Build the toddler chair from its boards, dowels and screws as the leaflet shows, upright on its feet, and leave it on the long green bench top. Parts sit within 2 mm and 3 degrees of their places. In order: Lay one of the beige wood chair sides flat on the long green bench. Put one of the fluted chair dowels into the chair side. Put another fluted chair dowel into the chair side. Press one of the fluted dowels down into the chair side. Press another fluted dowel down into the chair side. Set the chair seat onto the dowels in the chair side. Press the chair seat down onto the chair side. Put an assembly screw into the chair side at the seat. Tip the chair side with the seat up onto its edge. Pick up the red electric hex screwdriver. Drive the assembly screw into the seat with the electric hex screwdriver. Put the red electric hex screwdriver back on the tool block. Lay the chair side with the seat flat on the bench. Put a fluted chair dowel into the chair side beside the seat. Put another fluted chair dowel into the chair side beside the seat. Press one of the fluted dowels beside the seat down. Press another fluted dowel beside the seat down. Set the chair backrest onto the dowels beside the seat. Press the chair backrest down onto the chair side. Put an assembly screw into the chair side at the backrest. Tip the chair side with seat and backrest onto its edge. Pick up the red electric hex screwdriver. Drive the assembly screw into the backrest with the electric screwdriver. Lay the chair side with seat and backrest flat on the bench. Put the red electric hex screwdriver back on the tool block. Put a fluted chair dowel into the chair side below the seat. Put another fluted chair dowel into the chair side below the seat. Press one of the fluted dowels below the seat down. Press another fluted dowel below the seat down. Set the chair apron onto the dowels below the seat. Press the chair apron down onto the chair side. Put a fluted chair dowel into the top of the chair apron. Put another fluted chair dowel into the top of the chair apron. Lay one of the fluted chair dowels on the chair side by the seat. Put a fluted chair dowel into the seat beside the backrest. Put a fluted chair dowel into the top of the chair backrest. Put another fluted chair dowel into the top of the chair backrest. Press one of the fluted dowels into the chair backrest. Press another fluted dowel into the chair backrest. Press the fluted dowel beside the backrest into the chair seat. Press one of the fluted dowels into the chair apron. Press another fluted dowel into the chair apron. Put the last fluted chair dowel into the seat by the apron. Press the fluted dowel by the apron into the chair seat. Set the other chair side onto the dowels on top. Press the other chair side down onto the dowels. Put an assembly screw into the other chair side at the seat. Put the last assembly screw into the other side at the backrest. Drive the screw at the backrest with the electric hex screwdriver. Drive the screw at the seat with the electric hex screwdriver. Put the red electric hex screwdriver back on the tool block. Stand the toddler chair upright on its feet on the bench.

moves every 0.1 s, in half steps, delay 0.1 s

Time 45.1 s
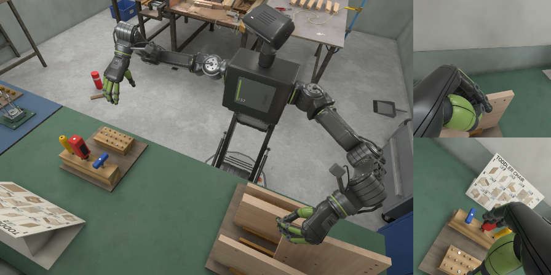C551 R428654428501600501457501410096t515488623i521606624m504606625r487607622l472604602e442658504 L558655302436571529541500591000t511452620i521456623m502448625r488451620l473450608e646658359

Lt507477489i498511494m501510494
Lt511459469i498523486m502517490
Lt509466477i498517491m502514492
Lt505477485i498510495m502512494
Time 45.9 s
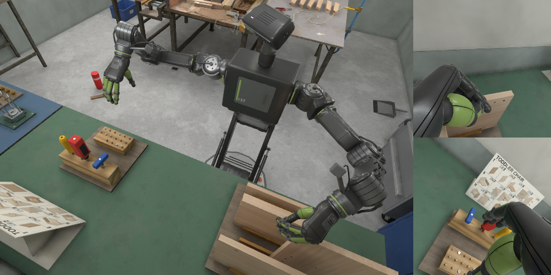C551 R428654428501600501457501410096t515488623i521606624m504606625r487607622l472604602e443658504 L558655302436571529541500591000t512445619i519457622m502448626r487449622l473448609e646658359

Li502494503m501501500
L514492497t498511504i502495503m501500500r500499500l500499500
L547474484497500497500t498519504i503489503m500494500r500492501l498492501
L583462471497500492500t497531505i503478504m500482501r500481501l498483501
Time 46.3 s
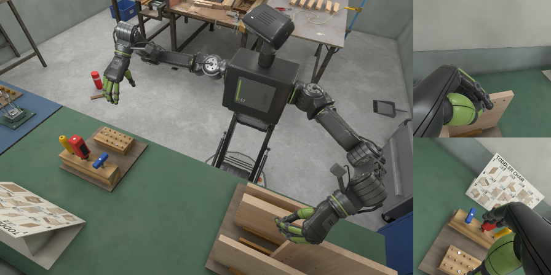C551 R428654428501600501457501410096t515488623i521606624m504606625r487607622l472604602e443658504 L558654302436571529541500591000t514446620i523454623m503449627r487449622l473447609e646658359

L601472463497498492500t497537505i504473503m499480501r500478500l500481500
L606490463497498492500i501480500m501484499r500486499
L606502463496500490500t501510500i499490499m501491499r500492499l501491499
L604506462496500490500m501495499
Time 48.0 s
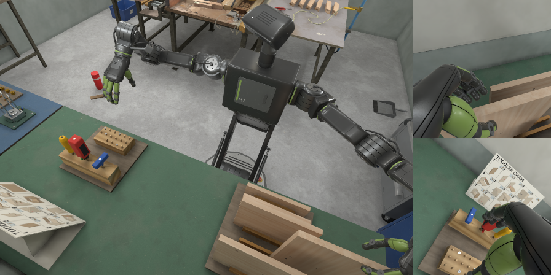C551 R428654428501600501457501410096t515488623i521606624m504606625r487607622l472604602e443658504 L611658281447582523540500592042t514482624i522424626m504425626r487424622l472423609e649649360

L499498502
hold
hold
L486512509e516512504
L470528516500502500500
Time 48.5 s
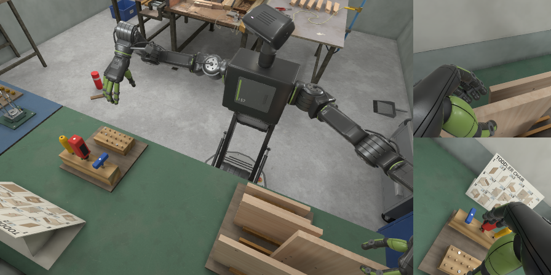C551 R428654428501600501457501410096t515488623i521606624m504606625r487607622l472604602e443658504 L610658281447582523540500592042t514482624i522424626m504425626r487424622l472423609e649649360

L470538516500504500500
L473536513
L475536514
L477534514
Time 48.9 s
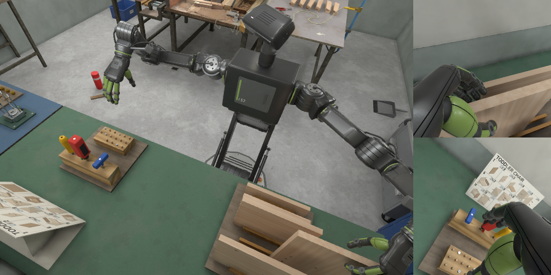C551 R428654428501600501457501410096t515488623i521606624m504606625r487607622l472604602e442658504 L604665284448582524542500591042t515482624i522424626m504425626r487424622l472423609e653655362

L487520510
L496506505
hold
Lt500495500i499506500m500506500r500505500l501505500
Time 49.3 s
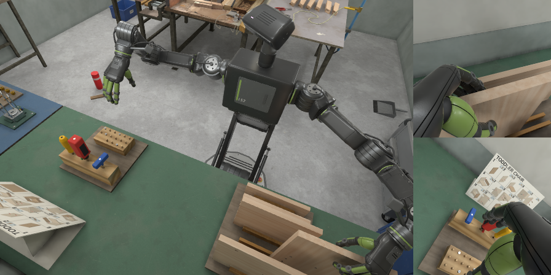C551 R428654428501600501457501410096t515488623i521606624m504606625r487607622l472604602e442658504 L601670286448582524542500591042t515482624i522424626m504425626r487424622l472423609e655659363

hold
Lt500495500i500506500m500506500r500505500l500505500
Lt500495500i500507500m500506500r500506500l500505500
Lt500496500i500507500m500506500r500506500l500505500
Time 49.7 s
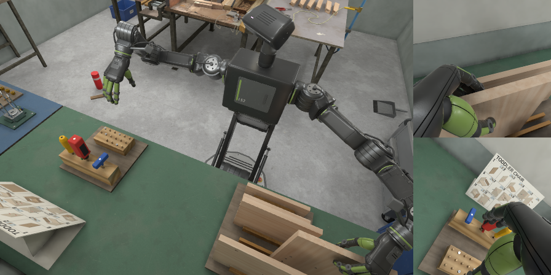C551 R428654428501600501457501410096t515488623i521606624m504606625r487607622l472604602e442658504 L601670286448582524542500591030t515477625i521431626m504432626r487430622l472429609e655659363

Lt500495500i500507500m500506500r500506500l500505500
Lt500495500i500507500m500506500r500506500l500505500
Lt500495500i500507500m500506500r500506500l500505500
Lt500495500i500507499m500506499r500506500l500505500
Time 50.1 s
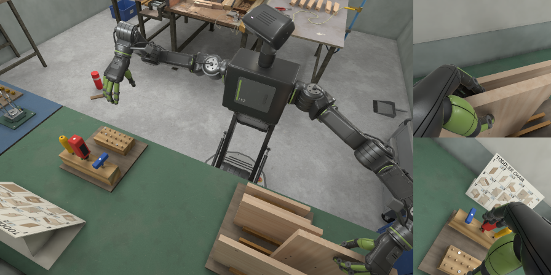C551 R428654428501600501457501410096t515488623i521606624m504606625r487607622l472604602e442658504 L601670286448582524542500591017t515471625i521440626m504439626r487438622l472435609e655659363

Lt501490497i500507497m500503498r500509500l500509500
Lt503469488i499516493m500507496l500508500
Lt507453474i498524488m500512494r501508497
Lt508449468i498527486m501514493r502511495l501504499
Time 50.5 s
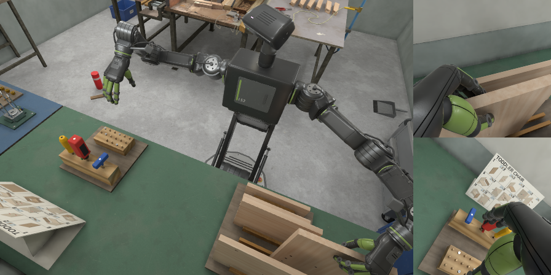C551 R428654428501600501457501410096t515488623i521606624m504606625r487607622l472604602e442658504 L601670286448582524542500591012t515470625i521443625m504442625r487443623l472443610e655659363

Lt508449468i498528485m501515493
Ll501505499
L502496501t507450468
L501496498m501514493
hold
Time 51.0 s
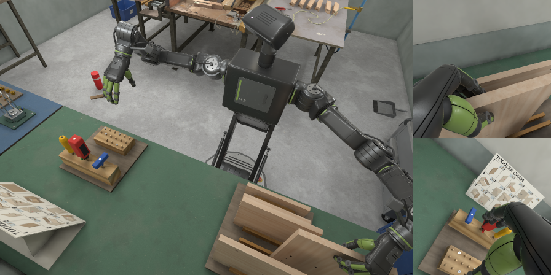C551 R428654428501600501457501410096t515488623i521606624m504606625r487607622l472604602e442658504 L601670286448582524543500591011t516469624i521443625m503443625r487443623l471444610e655659363

L500498500l502505498
L500498500
L501498498
hold
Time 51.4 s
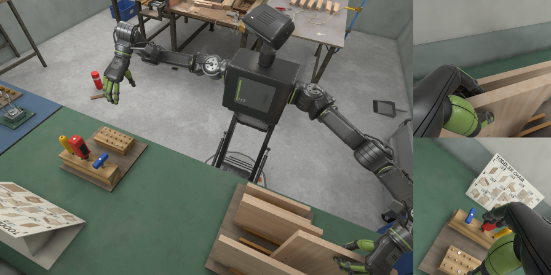C551 R428654428501600501457501410096t515488623i521606624m504606625r487607622l472604602e443658504 L600670285448582524543500590011t516469624i521443625m503443625r487443623l471444610e654659363

L500498500
L501496498
L501494498
L500482500
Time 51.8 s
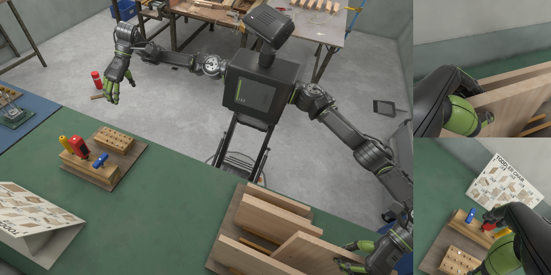C551 R428654428501600501457501410096t515488623i521606624m504606625r487607622l472604602e442658504 L600670284448582524543500590011t516469624i521443625m503443625r487443623l471444610e653659362

L501466503
L501446503
L503428503
L504420506t506450468r502511495l503505499
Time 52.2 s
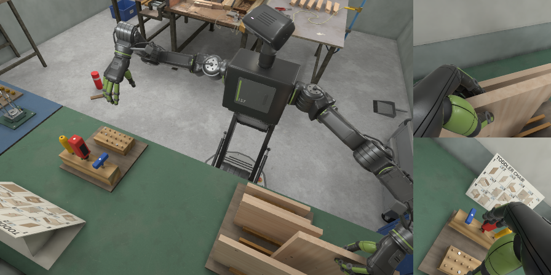C551 R428654427501600501457501410096t515488623i521606624m504606625r487607622l472604602e443658504 L600667284448582525543499590011t515469624i521443625m503443625r487443623l471444610e652656362

L502420505500496500500
L500448504
hold
Li499530484r501508496l500501499
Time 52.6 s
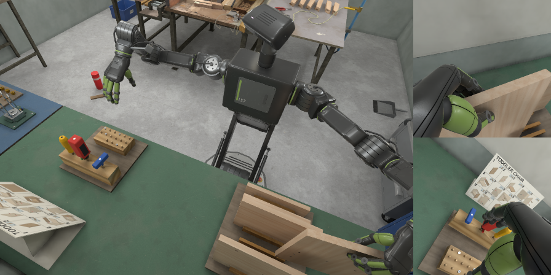C551 R428654428501600501457501410096t515488623i521606624m504606625r487607622l472604602e443658504 L600653284447582523541500591011t517468624i520442626m503444625r488446622l473447609e648649360

hold
hold
hold
L500490506
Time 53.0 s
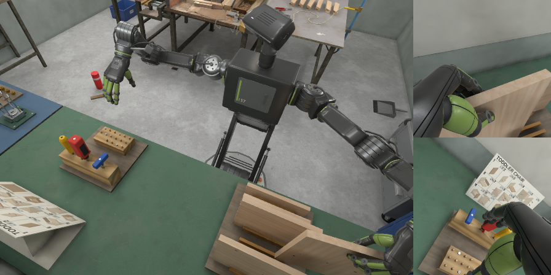C551 R428654428501600501457501410096t515488623i521606624m504606625r487607622l472604602e443658504 L600654284448582524541500591011t517469624i520442626m503444625r488446622l472447609e648649360

L499488508t503450469l501501500
hold
L502492505
hold
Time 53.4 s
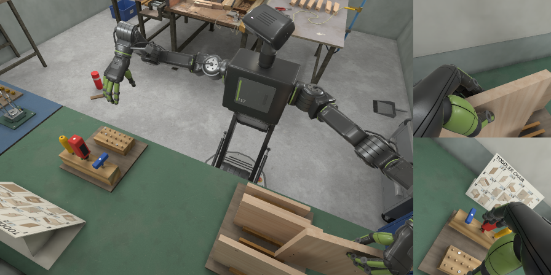C551 R428654428501600501457501410096t515488623i521606624m504606625r487607622l472604602e443658504 L600653284448582524541500591011t516469624i520442626m503443625r488445622l472447609e649649360

hold
L461490521e504502501
L420490537e509516506
Re500500500 L400490544497498501500e503516503
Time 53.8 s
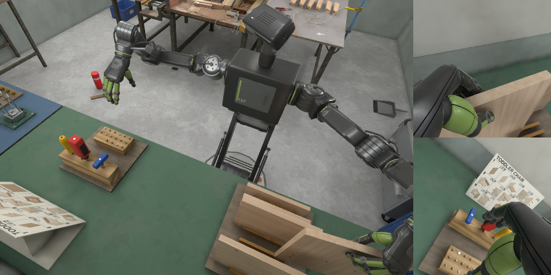C551 R428654428501600501457501410096t515488623i521606624m504606625r487607622l472604602e442658504 L598653285448582523541500591011t516469624i520442626m503444625r488445622l472447609e650650361

L400488544e496512500
L405490544499498502500e485508494
L406488542499498502500e478504491
L407490543e471502491
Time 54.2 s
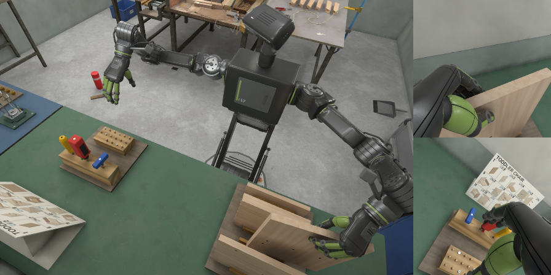C551 R428654428501600501457501410096t515488623i521606624m504606625r487607622l472604602e443657504 L576653294447582522540502592011t516469624i520442626m503443625r488445622l472447609e649653360

L407490543499498502500t502450469i499530485r501508496l500502499e465496486
L406490542499496502500e460494486
L406490542e456494487
L406490540499498502500e450492486
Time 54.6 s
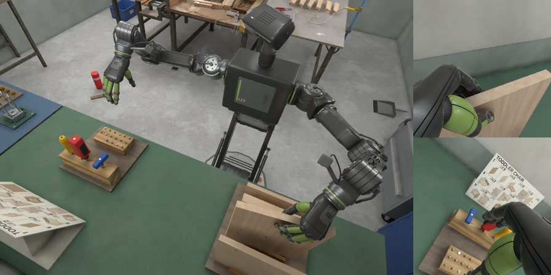C551 R428654428501600501457501410096t515488623i521606624m504606625r487607622l472604602e443657504 L555653303446582520537502593011t516469624i520442626m503443625r488445622l472447609e643653358

L407492538497498501500e443492486
Re499506493 L406496536e435494489
L406498531499496502500e431490490
L405500527e428488492
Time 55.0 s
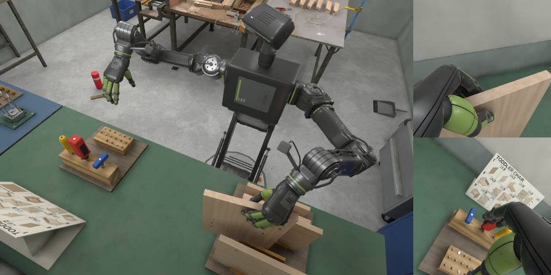C551 R428654428501600501457501410096t515488623i521606624m504606625r487607622l472604602e443657505 L534653311445582518536504593011t516469624i520442626m503443625r488445621l472447609e631652355

Re499502497 L404498524
L404504520498498499500
L405504516497496501500
L404504513
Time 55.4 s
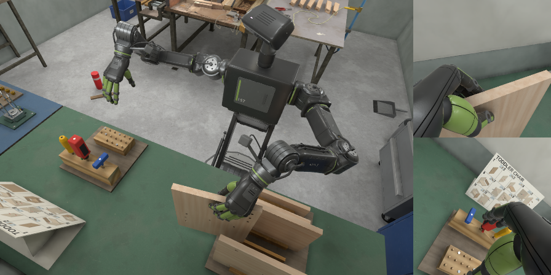C551 R427654428501600501457501410096t515488623i521606624m504606625r487607622l472604602e443657504 L512655315444581517534504594011t516468624i520442626m503443625r488445621l472447609e614650354

L406504510497498501500
L405504501497498501500t501451469i499530484r501507496
L412502493497496501500
L448498494
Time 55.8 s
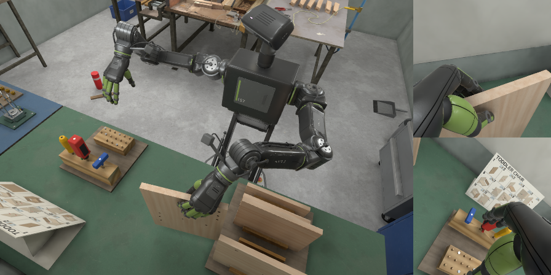C551 R427654428501600501457501410096t515488623i521606624m504606625r487607622l472604602e443657504 L490658317444581515533505594011t516468624i520442626m503443625r488445621l472447609e593648358

hold
hold
hold
L508492501
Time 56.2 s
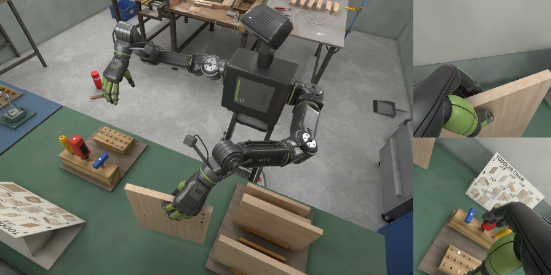C551 R427654428501600501457501410096t515488623i521606624m504606625r487607622l472604602e443657504 L482659316443581514532506595011t515469624i520442626m502443625r488445621l471446609e586647361

Lr501506497
B497500495
B487500481
B474500463
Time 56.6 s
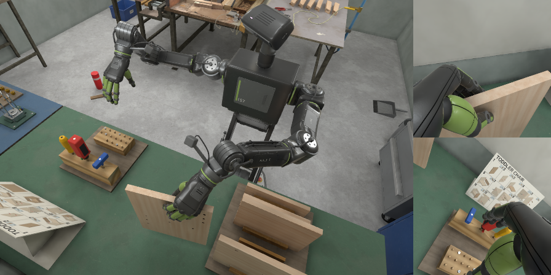C551 R427654429501600501457501410096t515488623i521606624m504606625r487607622l472604602e443657505 L482659316443581514532506595011t515469624i520442626m502443625r488444621l471446609e585647361

B464501449
B461502445
B465501450
B475500464
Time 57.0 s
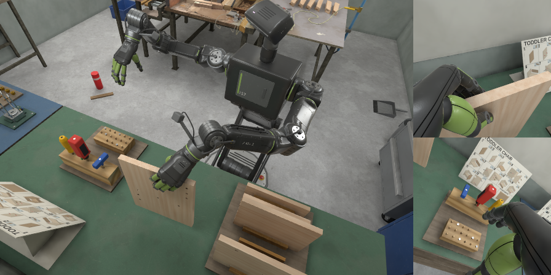C551 R430654462501600501445501416096t515488623i521606624m504606625r487607622l472604602e456657535 L469658343446581521544507589011t514469624i520442626m502443625r488444621l471446609e578647372

B489500483
Lt501451470m503514493r500505498l502504499
hold
hold
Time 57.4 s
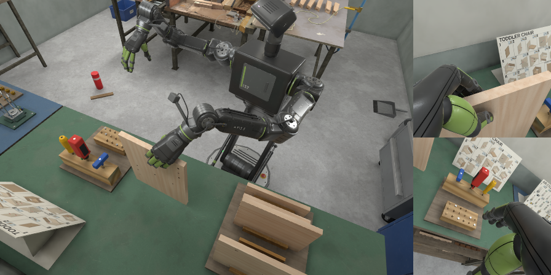C551 R434654477501600500440500420096t515488623i521606624m504606625r487607622l472604602e463658547 L464658356447581525550506586011t514469624i520442626m504443625r488444621l471446609e574647378

Lt502451470m499511495
hold
hold
hold
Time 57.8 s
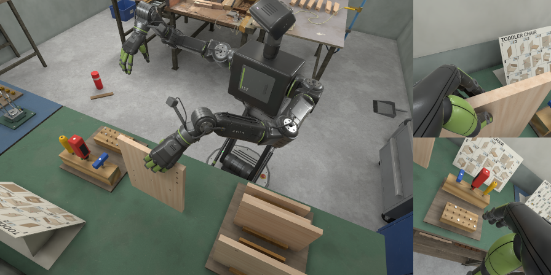C551 R433654476501600501440501420096t515488623i521606624m504606625r487607622l472604602e464657548 L464658355447581525550506586011t513469624i520443626m506443626r487444621l471445610e574647377

hold
Lt504450469l503504498
L506496500
L513530501
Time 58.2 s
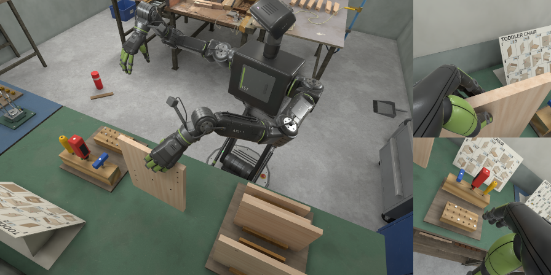C551 R433654476501600501440501420096t515488623i521606624m504606625r487607622l472604602e463658547 L464659354447581525550506586011t513469624i520443626m506443626r487444621l471445610e574647378

L517568496
L513560494
hold
L506490502
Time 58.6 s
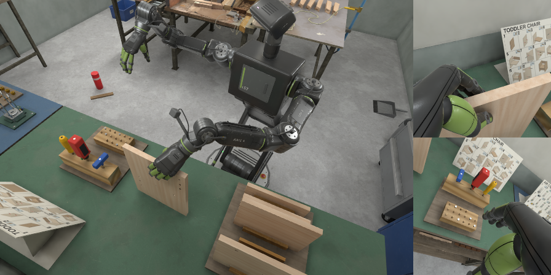C551 R433654476501600501440501420096t515488623i521606624m504606625r487607622l472604602e463658547 L465670353447581525550506586011t513469624i520443626m506443626r487444621l471445609e577655375

hold
hold
L506492502
hold
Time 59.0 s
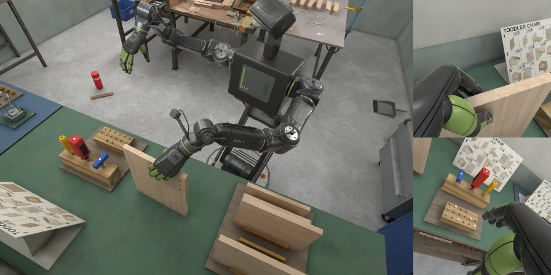C551 R433654476501600501440501420096t515488623i521606624m504606625r487607622l472604602e463657547 L465670354447581525550506586011t513469624i520443626m506443626r487444621l471445609e577655375

L504492500t505450469m499512494l504504498
L508492497
hold
Ll503503499
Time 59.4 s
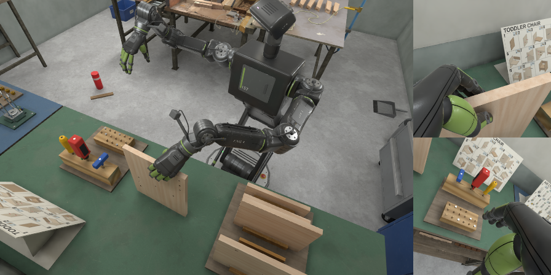C551 R433654476501600501440501420096t515488623i521606624m504606625r487607622l472604602e463657547 L465670353447581525550506586011t513469624i520443626m504443626r487444621l472445609e577655375

hold
hold
L502510505499492502500
L501526513497486503500t506450469m501513494l501503499
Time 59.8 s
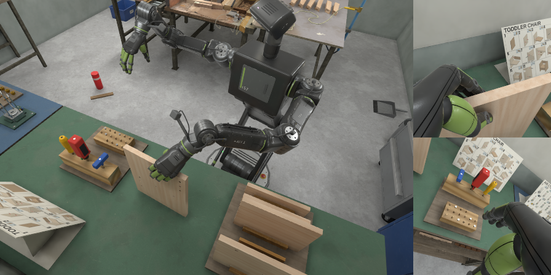C551 R433654476501600501440501420096t515488623i521606624m504606625r487607622l472604602e463657547 L466670353447581525550506586011t513469624i520443626m504443626r487443621l473444609e577655375

L511526530490488504500
L525510551482496508500e531518482
L537512573474500511500e543524479
L540516583469500513500e536532484
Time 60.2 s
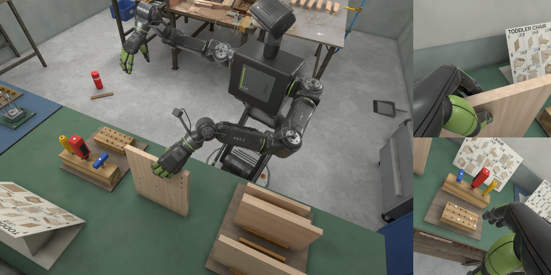C551 R433654476501600501440501420096t515488623i521606624m504606625r487607622l472604602e463658547 L467675359442580515543515589011t513469624i520443626m505443626r487443621l473444609e581659373

L541524585469500513500e523534492
L539530585469500513500e513540499
L537536584469500513500e505544504
L536540581469500513500m500512494r501505498l500504499e498548510
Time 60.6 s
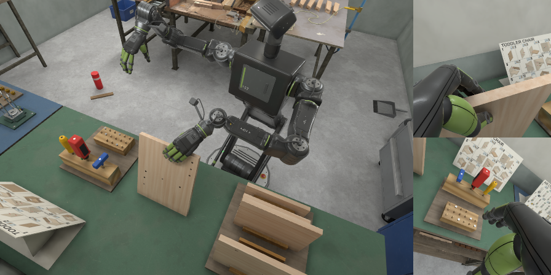C551 R433654476501600501440501420096t515488623i521606624m504606625r487607622l472604602e463658547 L475678376434575495540541582011t513469624i520443626m505443626r487443621l473444609e588666370

L535546579466500514500e492548514
L535550579466500514500e488552519
L535556574466500514500e484554524
L533560569466500514500e483554527
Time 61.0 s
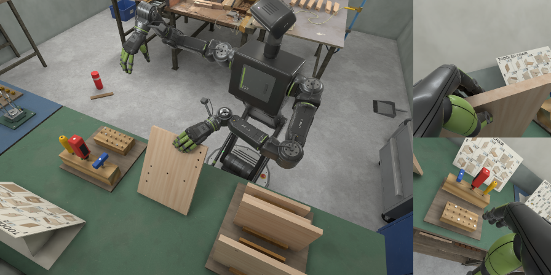C551 R433654476501600501440501420096t515488623i521606624m504606625r487607622l472604602e463658547 L483687393426564478534563569011t514469624i520443626m506443626r487443621l472444609e587676373

L531564567466500514500e483556532
L529570563466500514500e481556536
L526574558466500514500t507450469l500504499
L526578554466502514500e498574547
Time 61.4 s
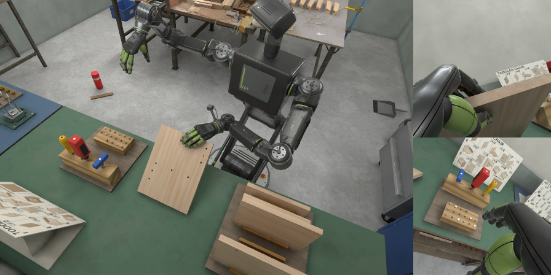C551 R433654476501600501440501420096t515488623i521606624m504606625r487607622l472604602e463658547 L489701406420548464526582551011t514469624i520443626m506443626r487443621l472445609e584688379

L524580548466502514500e513584553
L523582544467500517500e524590559
L521584539467500517500l501504499e522582563
L517584533468502515500e519570566
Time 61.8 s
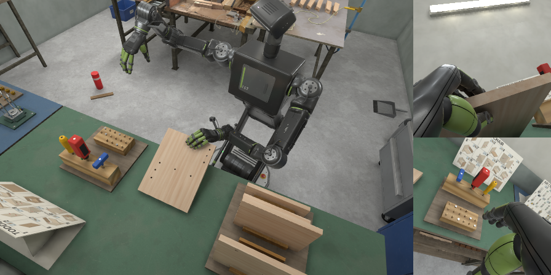C551 R433654476501600501440501420096t515488623i521606624m504606625r487607622l472604602e463658547 L493718416416528454516595529011t514469624i520443626m506443625r487444621l472445609e586705390

L513578527471502514500e507552563
L513572520473502513500e501542561
L509556514478502511500e500534554
L507544509484502507500e497526546
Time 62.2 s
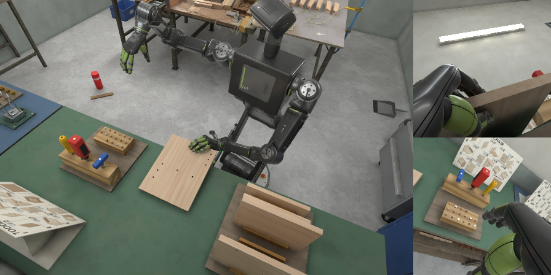C551 R433654476501600501440501420096t515488623i521606624m504606625r487607622l472604602e463658547 L495735421413508450505600506011t514469624i520443626m506443625r487444621l472445609e589718404

L504536506487500506500e495520545
L504534506487500506500e496520548
L505520504
L504508501498502499500
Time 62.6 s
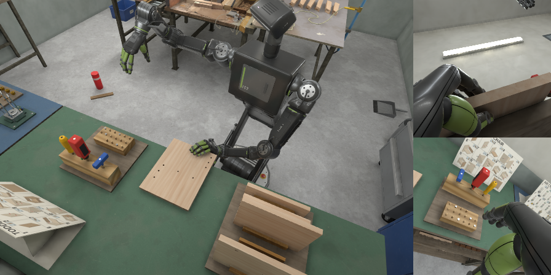C551 R433654476501600501440501420096t515488623i521606624m504606625r487607622l472604602e463657547 L496744423413497450500600494011t514469624i520443626m506443625r487444621l472445609e588723414

L504506501501502498500
hold
L503508503501500498500t504459479i499524489m499510496r500503499
Lt501485496i500508497m499503499r500501500l500501500
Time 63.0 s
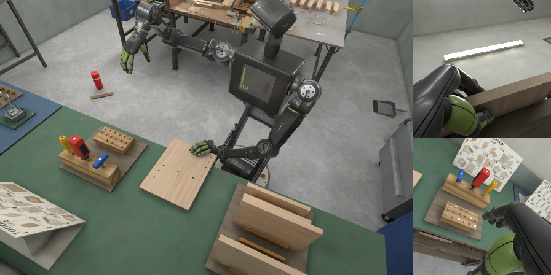C551 R433654476501600501440501420096t515488623i521606624m504606625r487607622l472604602e463658547 L496744423413495450499600492011t515468624i520442626m506442626r487443621l472445610e588723415

L504510501t500501500i500499500m500499500r500499500l500499500e506508511
L504512501t500503500i500498500m501497500r500497500l500497500e510510513
L504512501t500506499i500497499m501496499r500496499l500496499e508508512
L503512499t500514500i500487498m500487498r500487499l501480498e504508510
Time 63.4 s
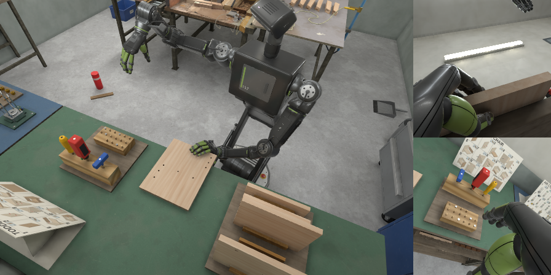C551 R433654476501600500440501420096t515488623i521606624m504606625r487607622l472604602e463658547 L496744423413495450499600492016t515469624i520437627m505438627r487440622l472441610e589724416

L503510499i500485497m499484497r500487499l501480498e504506512
L503506499i500487498m499485498r501487499e504506510
L508502501t500502500i500496500m499496500r501494500l500496500e510506508
L536504519i500502501m499503501r501499501l500501501e535516505
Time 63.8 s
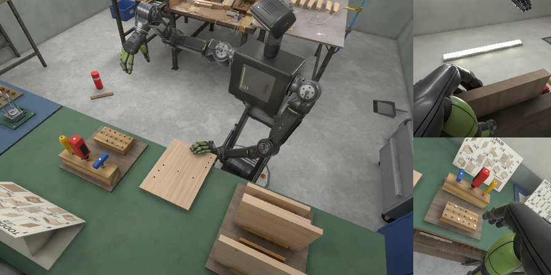C551 R433654476501600501440501420096t515488623i521606624m504606625r487607622l472604602e463658547 L496746423413496451499600492045t514482624i521422624m505422624r487425621l473421608e590725418

L564502534i500504501l500502501e556520501
L576502541t501499500e562518497
L572500540l500501500
L546500525
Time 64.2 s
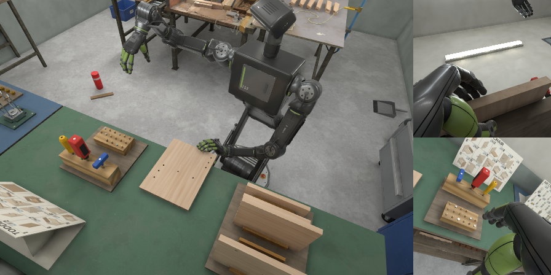C551 R433654476501600501440501420096t515488623i521606624m504606625r487607622l472604602e463658547 L507747429413496450500600493043t515482624i520424625m504424625r488424622l473422609e600729418

hold
hold
hold
hold
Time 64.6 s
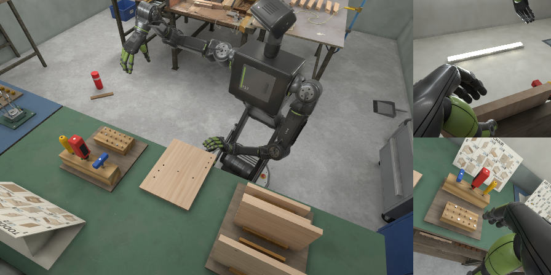C551 R433654476501600500440501420096t515488623i521606624m504606625r487607622l472604602e463658547 L512747432413496450500600493042t515482624i520424625m504424625r488424622l473422609e604730418

hold
L501500498
hold
hold
hold
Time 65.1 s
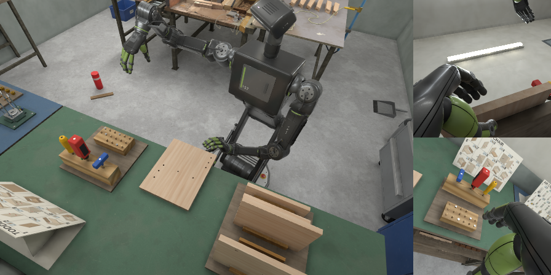C551 R433654476501600500440501420096t515488623i521606624m504606625r487607622l472604602e463658547 L512748432413496450500600493042t515482624i520424625m504424625r488424622l473422609e604730418

Rm500499500
Ri498500500m500485500r500492501l500499501
Ri496500500m500453485r500462496l502480507
Ri495500500m501446465r502438471l505448498
Rm502460454r502448450l507438471
